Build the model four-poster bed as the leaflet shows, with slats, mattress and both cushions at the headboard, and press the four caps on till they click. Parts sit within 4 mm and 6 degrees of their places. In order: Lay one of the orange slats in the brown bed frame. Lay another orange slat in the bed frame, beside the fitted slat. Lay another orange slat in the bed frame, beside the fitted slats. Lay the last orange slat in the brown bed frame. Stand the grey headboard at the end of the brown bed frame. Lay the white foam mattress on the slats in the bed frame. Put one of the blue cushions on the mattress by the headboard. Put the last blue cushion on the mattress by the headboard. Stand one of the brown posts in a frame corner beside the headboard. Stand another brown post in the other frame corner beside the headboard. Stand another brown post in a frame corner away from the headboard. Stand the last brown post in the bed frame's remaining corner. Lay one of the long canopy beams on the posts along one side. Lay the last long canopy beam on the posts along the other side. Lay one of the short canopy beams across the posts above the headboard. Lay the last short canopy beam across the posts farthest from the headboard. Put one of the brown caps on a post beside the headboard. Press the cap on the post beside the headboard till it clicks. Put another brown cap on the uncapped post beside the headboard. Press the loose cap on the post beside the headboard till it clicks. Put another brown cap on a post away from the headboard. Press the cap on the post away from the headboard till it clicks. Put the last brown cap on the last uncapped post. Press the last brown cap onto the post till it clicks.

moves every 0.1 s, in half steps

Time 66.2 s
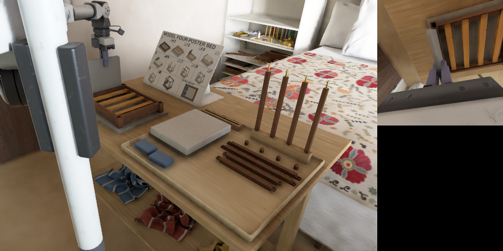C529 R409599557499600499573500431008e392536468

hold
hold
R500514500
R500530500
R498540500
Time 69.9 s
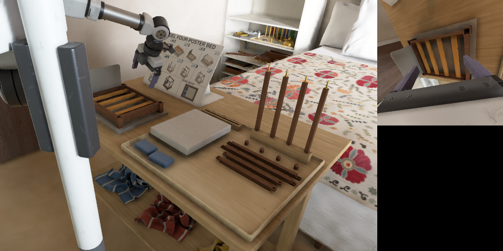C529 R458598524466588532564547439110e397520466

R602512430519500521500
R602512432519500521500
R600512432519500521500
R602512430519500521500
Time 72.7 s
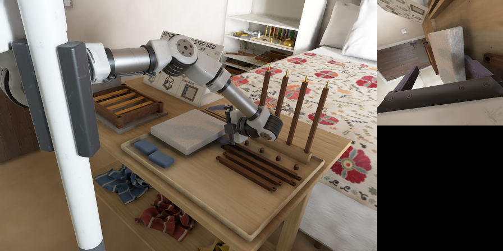C529 R525623480432533565524594477110e493549441

hold
R500500500
R502500500500500500475
R500500500
hold
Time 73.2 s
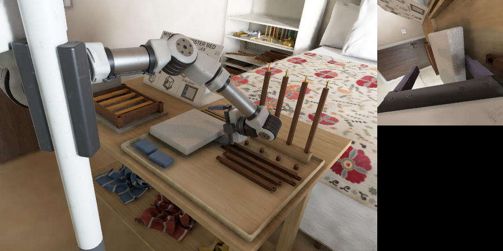C529 R525623481432533565524594477105e492549441

hold
hold
hold
R500500500500500500475
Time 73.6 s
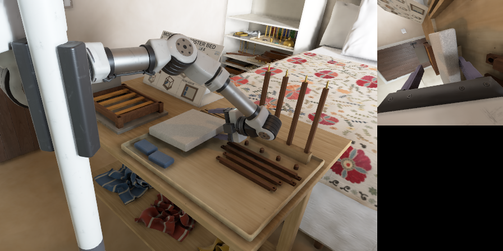C529 R525623481432533565524594477078e492549441

R500498500
R500496500500500500469
R500492500
R500490500500500500473
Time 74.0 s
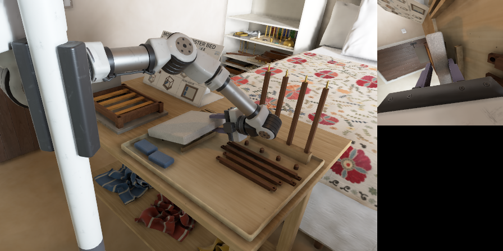C529 R525622481432533565524594477033e492548442

R500482500
R500476500
R500480500
hold
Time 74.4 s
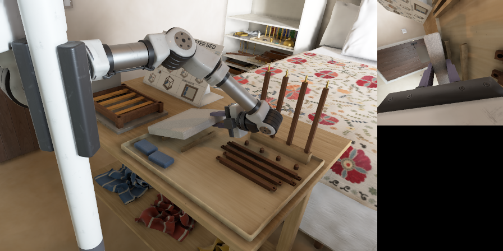C529 R525618481432534565525594477030e491545442

hold
hold
R492474502494502496500
R482448509485508489500
R467422524477518481500
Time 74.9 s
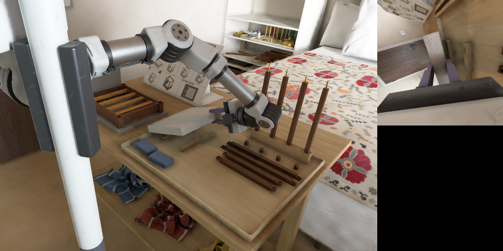C529 R524615481434537565526593474030e487538446

R452412535471526478500
R435412548465536478500
R425422554465544480500
R421434552469544486500
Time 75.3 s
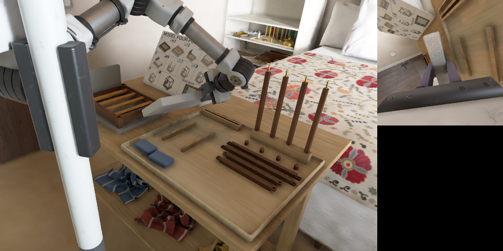C529 R512597490461564566531577444030e458510458

R425444548473542489500e331428517
R416456543477544491500e317464516
R400464540482550493500e300484507
R388476532490552497500e291508496
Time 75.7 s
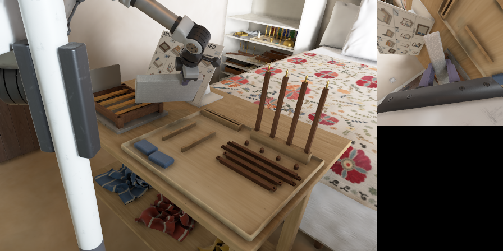C529 R494587499488577562514564424029e420500460

R381484527496552500500e287546486
R379492523498552502500e280582470
R375492525500552502500e281614446
R371494523502552500500e299610413
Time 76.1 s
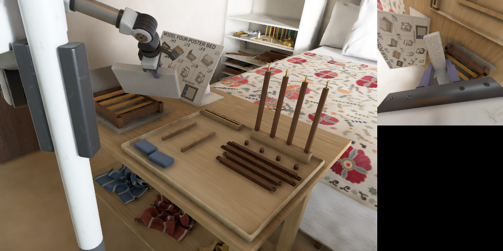C529 R470584504513579560484562423029e376515454

R373498521504552500500e333574385
R381510515512548495500
R392530508521542489500
R404554499533532478500
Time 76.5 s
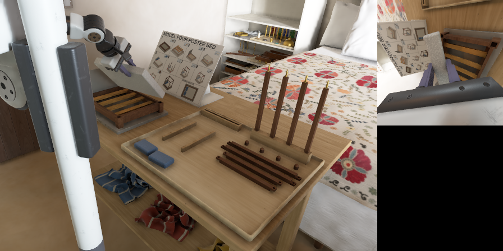C529 R445586507538572558463569438029e346530428

R417572491542524468500
R427584484548518461500
R435584480550516459500
R443576481546512463500
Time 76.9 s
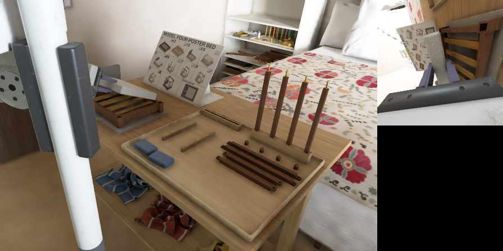C529 R431600505559543568474590466029e334561398

R455556484535508472500
R471536488521506481500
R484520493511504489500
R492510496508502494500
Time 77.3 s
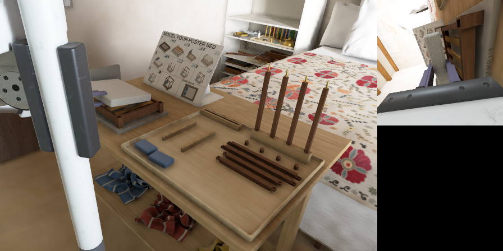C529 R423611501569515571491599489029e335569390

hold
hold
hold
hold
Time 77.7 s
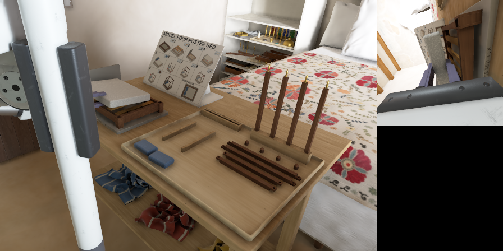C529 R422612501569513571492599490029e335570390

R498512502502500498500
R494528506504500498500
R492534506506500498500
R494532504506498498500
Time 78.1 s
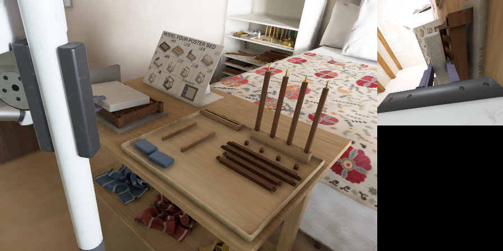C529 R421617502570510571493599493029e336573391

R496526502504498496500
R498520502
R500512500502500500500
hold
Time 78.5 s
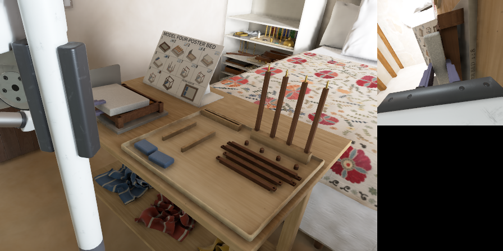C529 R421621502569508572495600494029e337577391

hold
hold
R500498500500500500513
hold
hold
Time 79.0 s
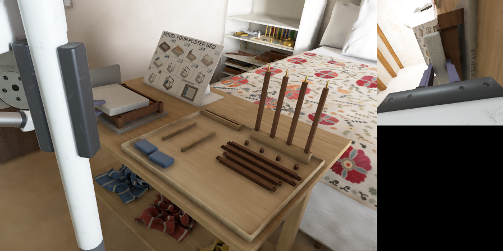C529 R421621502569508572495600494029e337577391

R500500500
hold
hold
R498500498
R483500483
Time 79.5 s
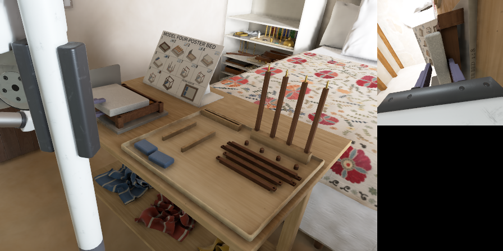C529 R421621502569508572495600494042e337577391

R466498472
R453490489
R449482519500500498500
R454478539
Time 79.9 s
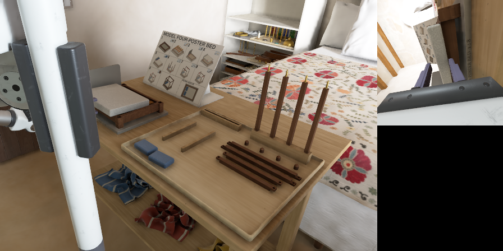C529 R414619500569508572495600494042e335569389

R462480542
R486486537
R510494532
R526500529
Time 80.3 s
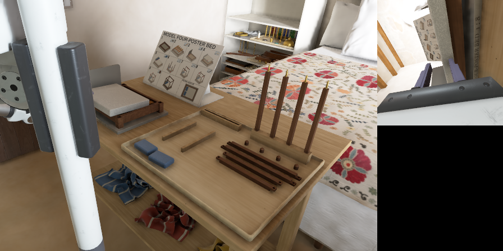C529 R409616508569508572495600494042e334565396

R528500529
R528500529
R525500525e511530515
R515500515e506520508
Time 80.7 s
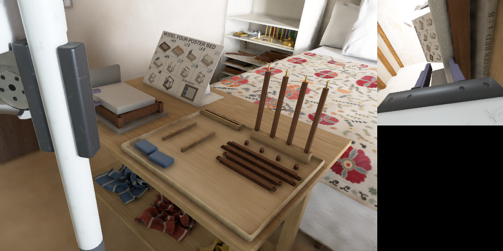C529 R415616514569508572495600494042e336570400

Re502508500
hold
hold
R491488490
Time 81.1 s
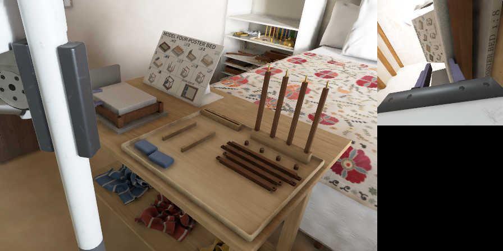C529 R415616515569508572495600494042e337571401

R487472479
R510448469490498509500
R546436463479498517518
R577456452467498528500
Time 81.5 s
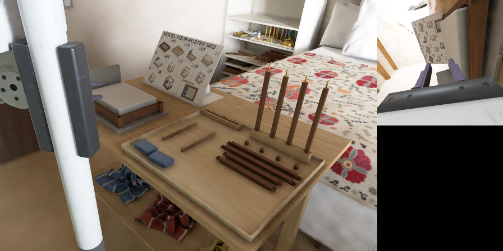C529 R419605508567520572487598484042e334562396

R595490439460498534500
R604508430456498538500
R604512426456498540500e514484579
R600522426456496540500
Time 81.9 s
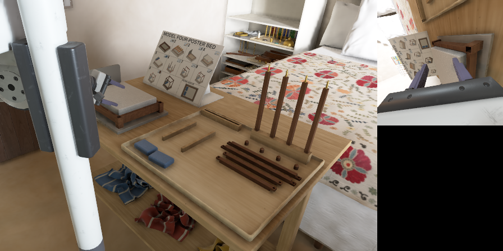C529 R441606494555558560463582456060e335559403

R596532427456496538500
R592540423456496538500
R588544417458496538500
R581542407460496536500
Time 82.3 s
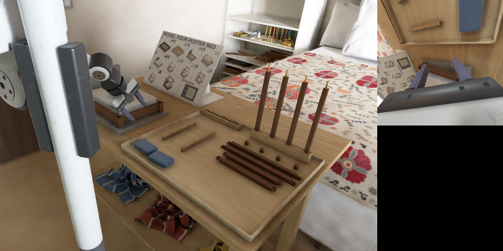C529 R460615477535585539447552434060e348553435

R575538402462496532500
R568534396464498530500
R564534392466498530500
R558532391468498530500
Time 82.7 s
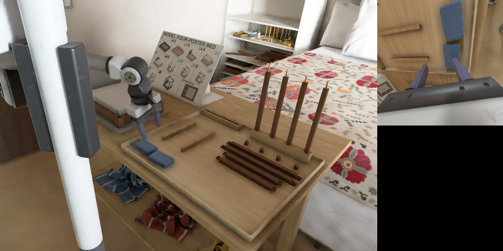C529 R474622455514598516440521423060e373553460

R552528397469498526500
R540520420477498519500
R527512446485498513500
R514506471490500507500
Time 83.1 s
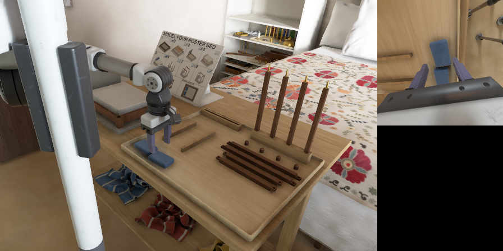C529 R481625441501600503439503420060e395557470

R507504486494500502500
R504502494
hold
hold
hold
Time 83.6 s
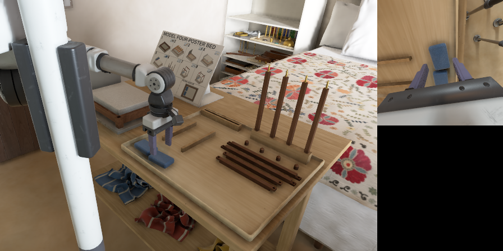C529 R482626439500600500439500420060e397557470

R500520500
R500538500
R502546500
R500540500
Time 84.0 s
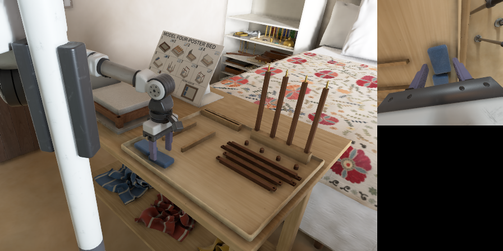C529 R482632439500600500440500420060e398560470

R500532500
R500522500
R500512500
R500504500
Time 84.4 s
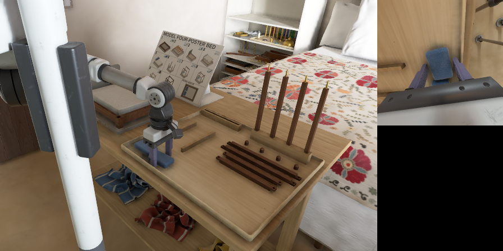C529 R482637439500600500439500420060e398563470

hold
R500498500500498502479
R500500500e502506500
R500500500500500500500
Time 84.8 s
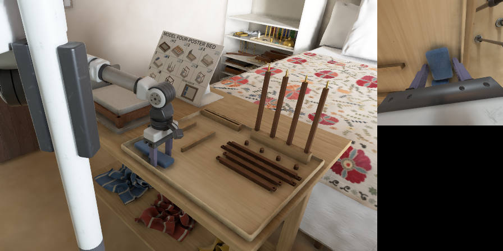C529 R482637439499600500440500420052e398563470

hold
hold
hold
R510498493500508500500
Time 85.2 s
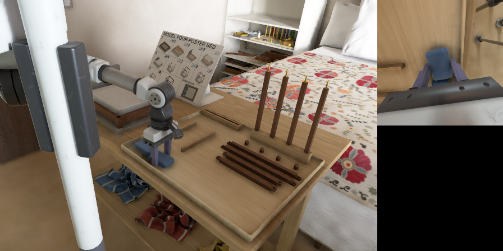C529 R482637439500600500440500420049e398563470

R517496489500514500500
R521498487500518500500
R519502489500514500511
R512502491500508500500
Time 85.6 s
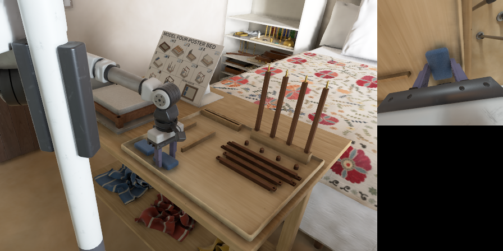C529 R486637436499600500431500427049e403563471

hold
hold
hold
hold
R500472500
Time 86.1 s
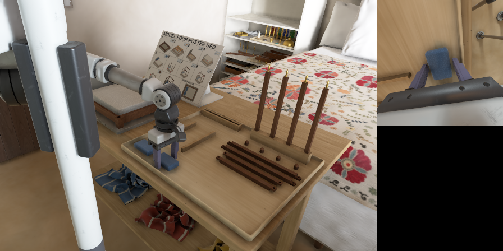C529 R486637436499600500431500428060e404563471

R498446502500498500500
R492436508500484502500
R485448517500464506530
R477468525500446508500e478492497
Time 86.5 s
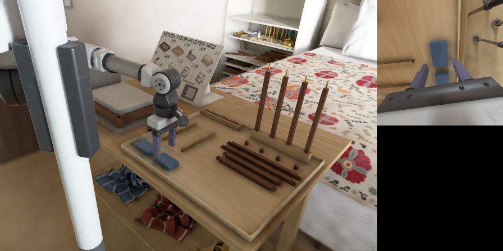C529 R485626438498600500440499420060e402557471

R472488530500434508500e473508491
R470498532500430508500
R470500530500428508500
R470500530500428508500
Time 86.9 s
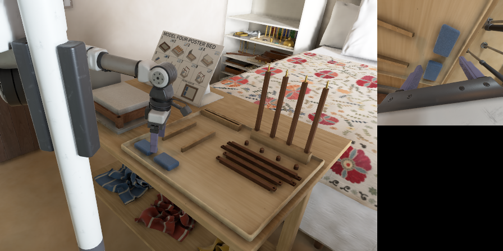C529 R478624445492600497492497400090e396558470

R470500532500428508500
R470498532499428510500
R470498530499430510500
R472498530500430508500
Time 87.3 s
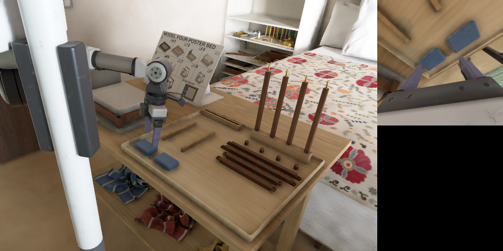C529 R472624451488599491542497409090e390559467

R471500528502434508500e471506488
R479500521500448506500e477508489
R487500515500466504500e486506493
R492498508500480502500
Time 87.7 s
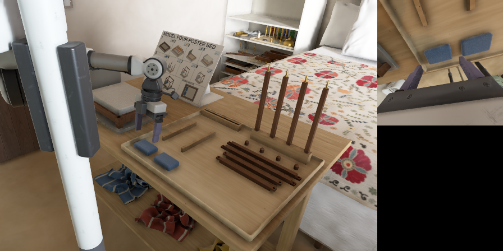C529 R468624455487598488568500427090e385560465

R494500504500488502500
R498500502
hold
hold
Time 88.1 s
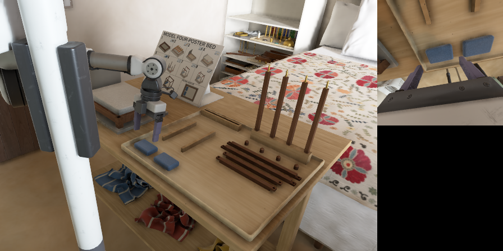C529 R467624456487598487572500431090e384560465

R500522498
R500546498500500500500
R500558500
R500554500500498500500
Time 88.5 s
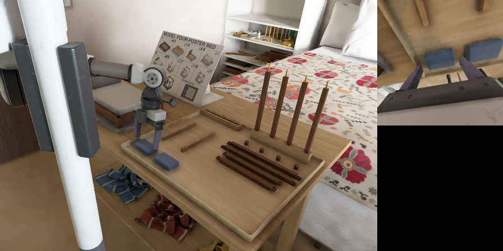C529 R467633455487598487572500431090e385563465

R500540500
R500526500
R502512500
hold
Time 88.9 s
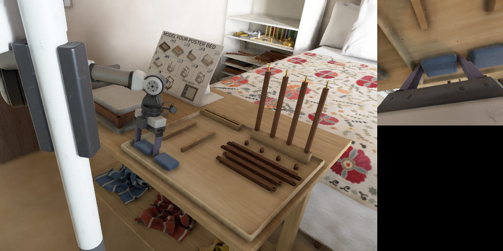C529 R467637455487598487573500431090e385566464

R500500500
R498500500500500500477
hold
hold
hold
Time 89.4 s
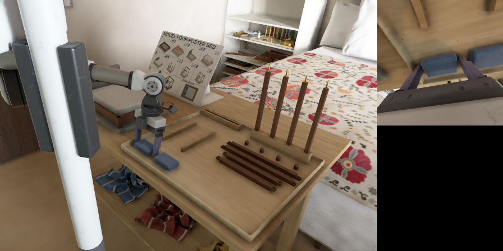C529 R467637455487598487573500431090e385566464

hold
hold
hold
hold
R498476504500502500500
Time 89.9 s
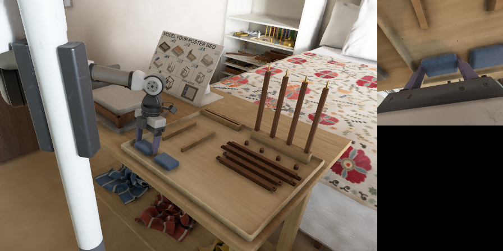C529 R467637455487598487573501431077e385566464

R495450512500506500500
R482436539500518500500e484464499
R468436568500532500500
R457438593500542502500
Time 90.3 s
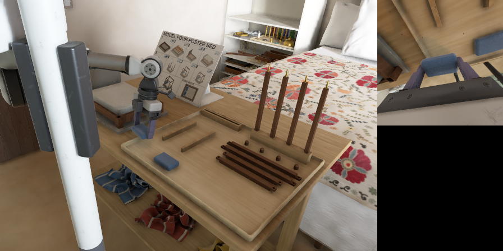C529 R462624465486598489561500420078e382559464

R452444605500546502500
R452452611500550502500
R450460613500552500500
R448472615500552500500
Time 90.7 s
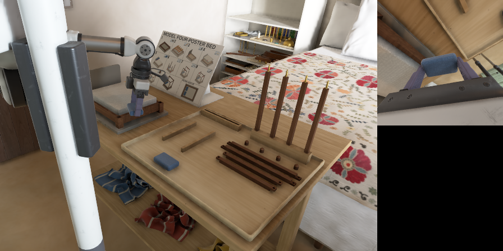C529 R452615488483598495529500404077e377549462

R446482617500552500500e490486495
R447490619502554502500
R449494619502556500500
R449498621502556500500
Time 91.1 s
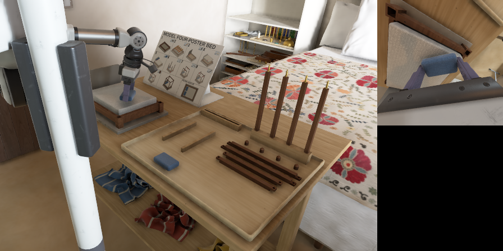C529 R442613510482598500496500400077e376546462

R449498621500556500500
R449498621500556502500
R449498619502556500500
R450500617502554500500
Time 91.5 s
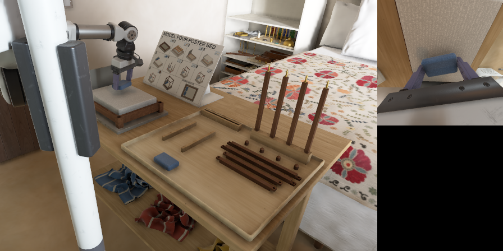C529 R430612537484598507453499412077e380545464

R454500609502550500500
R467502584502540500500
R479502555502526500500
R488500531502516500500
